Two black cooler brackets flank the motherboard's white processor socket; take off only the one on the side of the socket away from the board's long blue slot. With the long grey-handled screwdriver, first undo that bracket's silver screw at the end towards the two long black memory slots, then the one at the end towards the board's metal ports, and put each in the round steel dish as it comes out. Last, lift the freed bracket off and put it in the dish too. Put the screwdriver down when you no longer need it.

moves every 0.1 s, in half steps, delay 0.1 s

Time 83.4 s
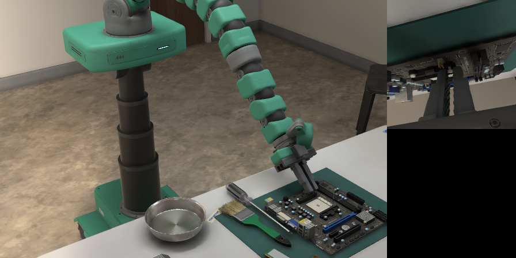C528 R570710551540565435585500553007e522624629

hold
hold
R499498501499500499507
hold
R500496500500500500500
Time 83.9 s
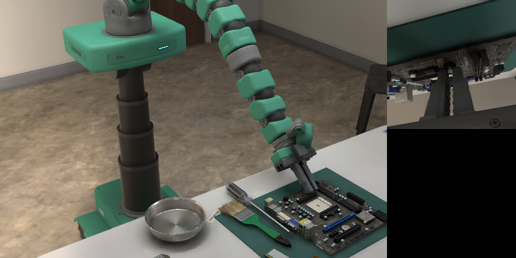C528 R570710551541564435585500553006e522624629

hold
hold
R499494501
R499492501
R500488500
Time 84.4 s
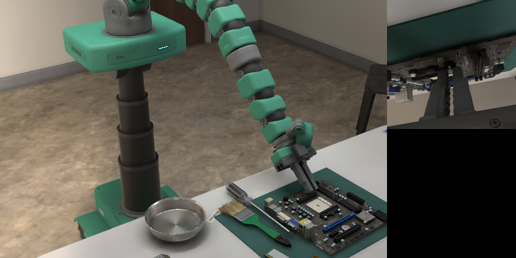C528 R570710551541564435585500553006e522624629

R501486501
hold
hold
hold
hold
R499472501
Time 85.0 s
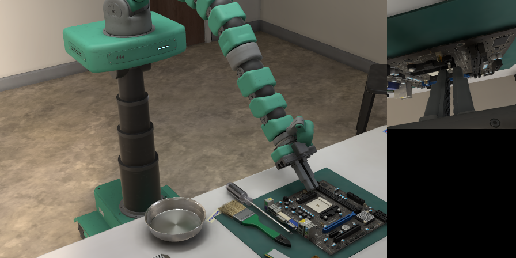C528 R571708551540564435585500553006e522622630

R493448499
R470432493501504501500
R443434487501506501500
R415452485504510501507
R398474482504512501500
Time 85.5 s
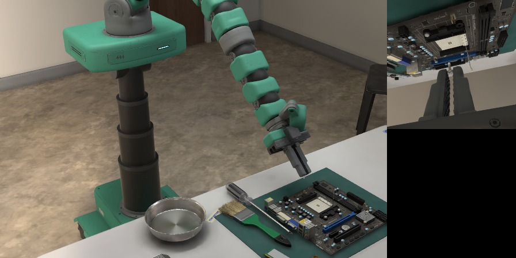C528 R562695550539565434586500551007e517611629

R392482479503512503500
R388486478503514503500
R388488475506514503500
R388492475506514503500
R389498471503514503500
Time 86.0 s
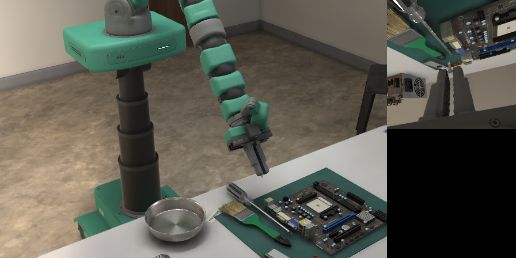C528 R534691544531568433591499541007e498603626

R392500471503514503500
R393504467504514501500
R396506464504514501500
R398510465504512501500
R402512466504512501500
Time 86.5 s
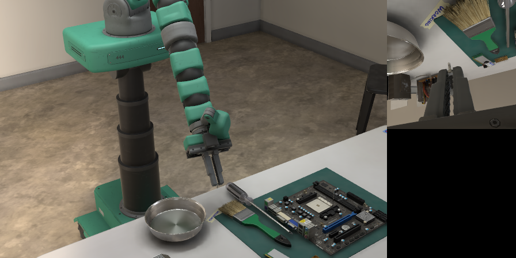C528 R506693535521570432596500529006e481602620

R415520470504510501500
R432526476501508501500
R453526485
R473524493
R489516500
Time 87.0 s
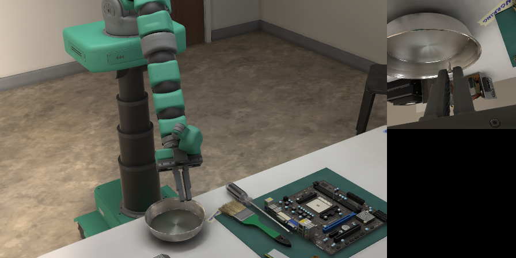C528 R488699528515572432598500522006e469604609

hold
R500496503
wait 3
R500496500
hold
R500496500
hold
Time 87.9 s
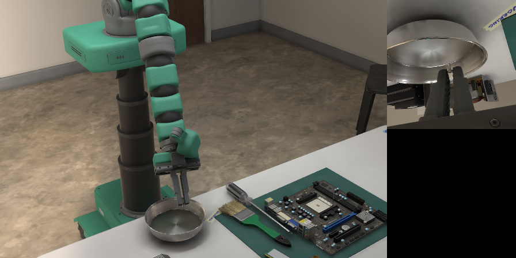C528 R487701528516572432597500522006e468605608

hold
R501512501
R501528501
R499530501
R500520503
R499514501
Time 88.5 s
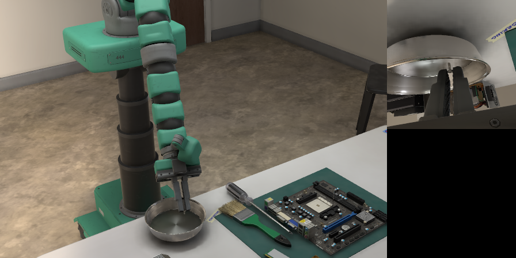C528 R487706528515572432597500522006e469609606

R499512501501500499510
R500506503
hold
hold
hold
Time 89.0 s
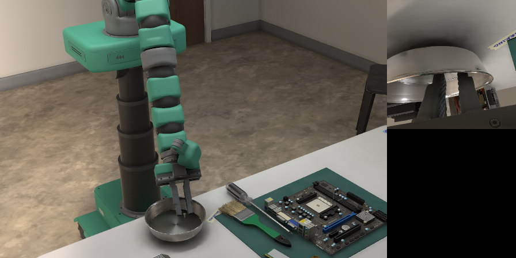C528 R487709528516572432597500522016e469611605

hold
hold
R499476504
R497450509499500501500
R497426514497500500500
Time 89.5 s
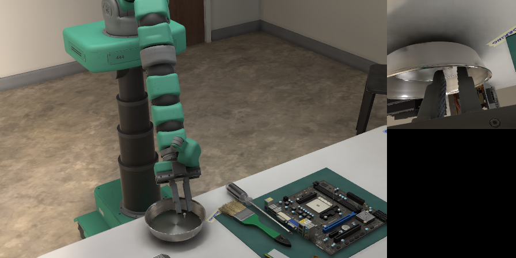C528 R487706529516572432597500522016e469609605

R503420523493498499530e471446542
R520444539484492493500e461468535
R539472554474486489500
R549496564470482488500
R552504567469482486500
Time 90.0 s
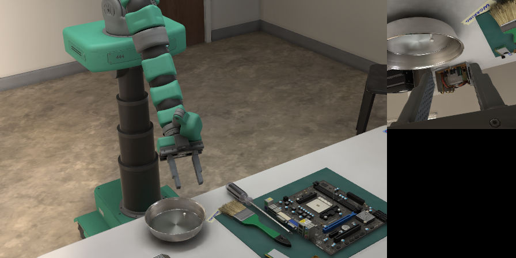C528 R493693539524561425596499530046e461600614

R554514568467482485500
R552522570467482485500
R548532571467480485500
R548540574467480485500
R544540567470484485500
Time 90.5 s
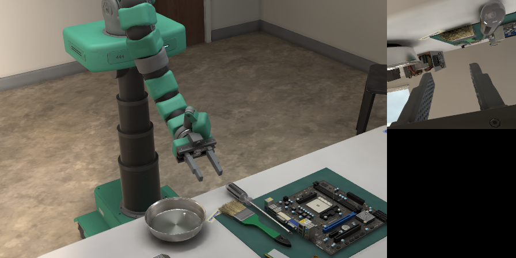C528 R506699556543533416589498545046e458617617

R538538562476486488500
R528530549481488490500
R518518534487492493500
R510508518493496496500e510530515
hold
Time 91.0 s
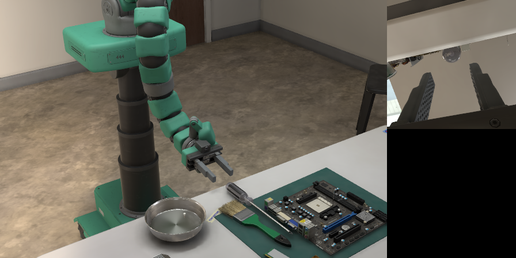C528 R513707569553515416585500553046e466637621

R499498501
hold
hold
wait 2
R499498499
hold
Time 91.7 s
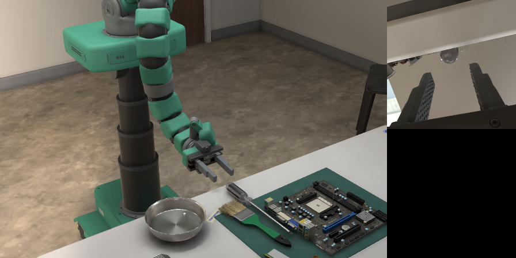C528 R513707569553514416584500553046e466639622

R499498501
R499498501
hold
R504502493496500499500
R512506481493500496500
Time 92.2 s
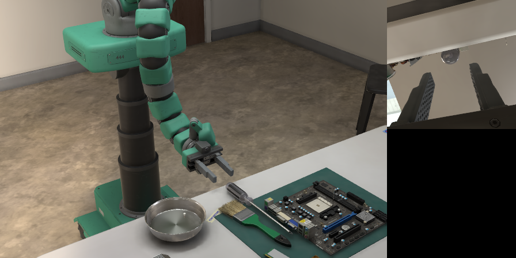C528 R513707568553514416585500553046e466639622

R521512470490500493500
R525514466489500492500
R525510466487500493500
R522508471491500494500
R518502476
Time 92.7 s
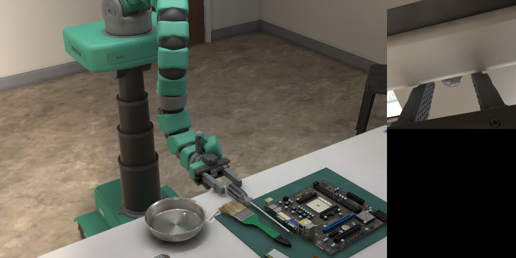C528 R519712560554503416584500554046e479649623

R515502479499502499500
R508502486
hold
hold
R500496500500500500460
R500498500500500500460
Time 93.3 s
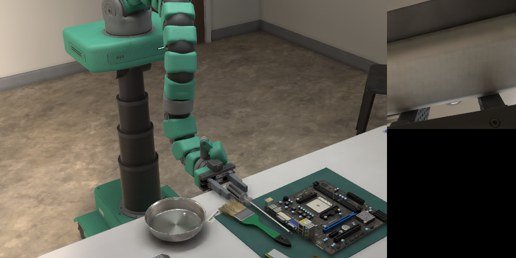C528 R521712556554501416584500554046e484653624

R499498501500500500460
R499496501500500500463
R500496500
hold
hold
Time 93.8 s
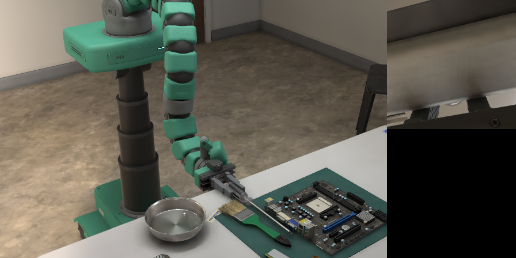C528 R522712555554501416584500554027e484652623

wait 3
R497472503
R497446506501500501500
R497430509507500504500
R500426511510500507500e449404492
R502424513513500510500
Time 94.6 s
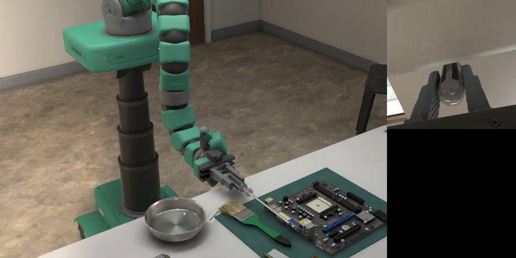C528 R521704557553505415585500553027e479642621

R507430515517498511500
R510428513520498511500
R514428514523498511500e466390489
R516424512527500509500e490376490
R517422511533500509500
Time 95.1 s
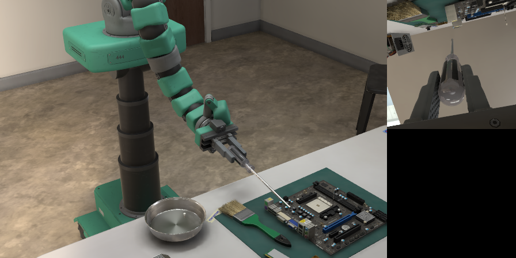C528 R524686560552523418585500553027e466614620

R520418508541506501500
R520416505549514492500
R527420504555524483500
R531424502558530481500
R531440505549528481500
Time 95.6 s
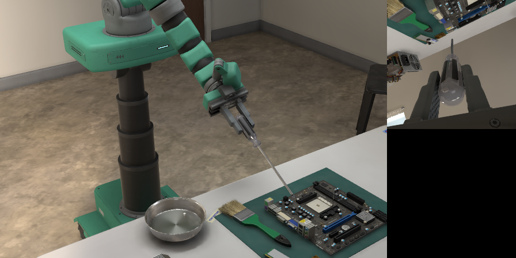C528 R529666562546553429589478540027e466582624

R524458501535524487500
R518474501527520490500
R517476500524518493500e568452513
R514474500522518491500e567456517
R516480501521518493500e561468520
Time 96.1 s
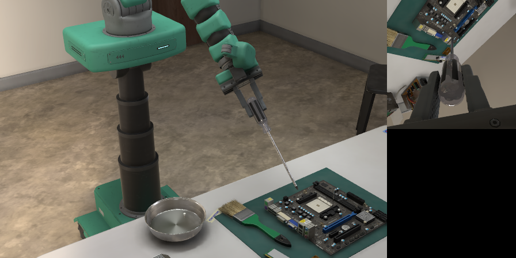C528 R535656562539571441590458510027e482563628

R514484500518516495500
R514488500517514494500
R514488500517514494500
R513486498514514494500
R513490501515514495500
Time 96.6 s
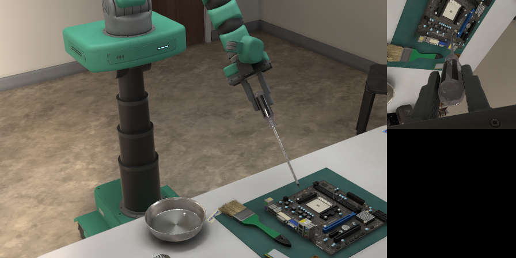C528 R539653562534579449588454488027e496558633

R513488501515514495500
R518488498520518494500
R524486495525526494500e502512474
R525486494527530495500e504506462
R527484490528532497500e503506453
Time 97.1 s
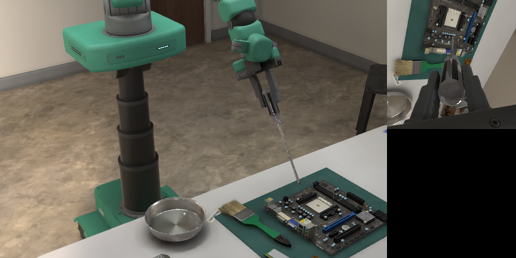C528 R543651562528586458582456465027e500561634

R528488488530536498500e510518446
R531496485531540499500e517536442
R527502484528540502500e527546446
R522514480524540501500e536556454
R519524483518534501500e535566461
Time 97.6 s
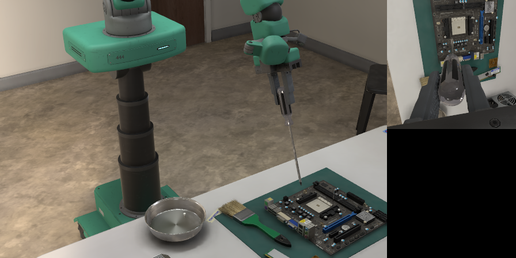C528 R551650559517595476564470429027e504568620

R512528484513522504500e531576468
R508520489507510504500e518568476
R506510494503502503500e508540489
R500500500
hold
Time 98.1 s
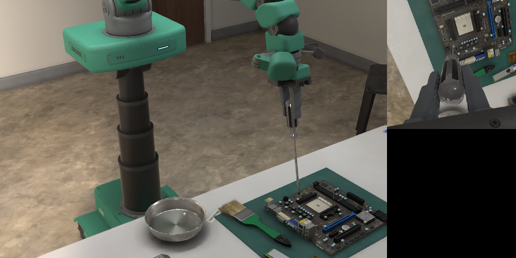C528 R555657555511598484551481416027e510584613

hold
hold
hold
R500494503
hold
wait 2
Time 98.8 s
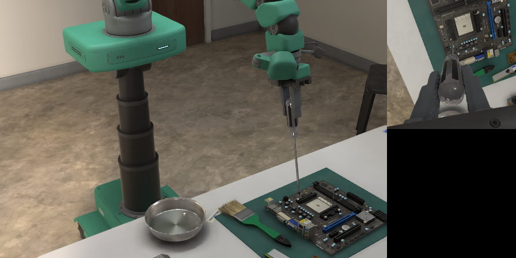C528 R555656555511598484551481416027e510583613

R499496501
R494498503
R493502502
R494502500
R499506499
R499506499
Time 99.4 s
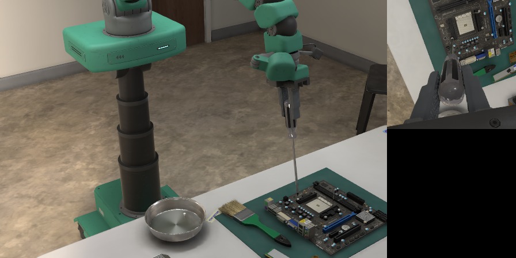C528 R554657556511598484551481416027e510583613

R499506499
R499502499
R499504499
R499506499
R499496501
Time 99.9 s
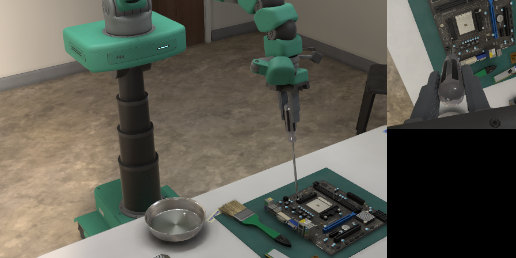C528 R554659555511598485551481416027e510585612

hold
hold
hold
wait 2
R500502500
R501506501499498501500
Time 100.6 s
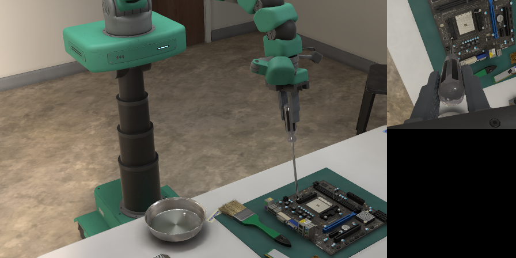C528 R554659555511598484551481416027e510584612

R501506501497488503500
R500506500497474506500
R499506499497462506500
R499506499496456507500
R499506501494448509500
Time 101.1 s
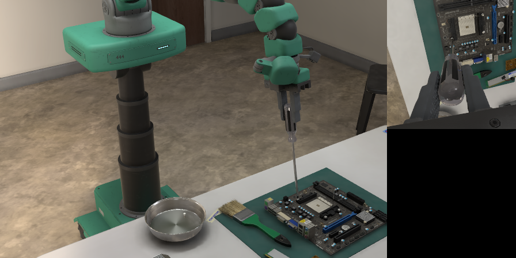C528 R554659555511598484565481426027e509585612

R499506501493440510500
R496506501492430511500
R499506501490418513500
R496506499489406514500e483530492
R497506500488400516500
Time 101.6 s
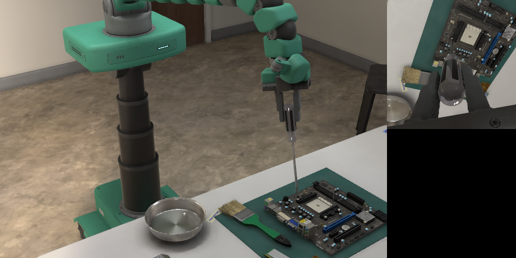C528 R553659555511598485596486476027e507588611

R497504500488396516500
R496504499488394516500
R497502497489394517500
R499500499486394517500
R500500497486394517500
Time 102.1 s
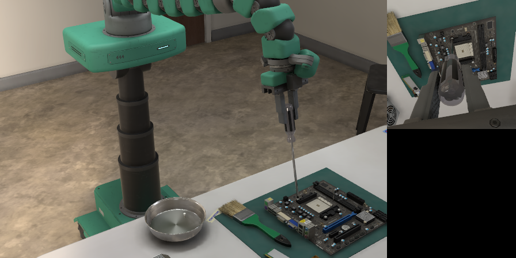C528 R553659555511598485576502565027e505595609

R499500499489394517500
R500500497489396517500
R501500499486396517500
R501500499486396517500
R503500500488396519500
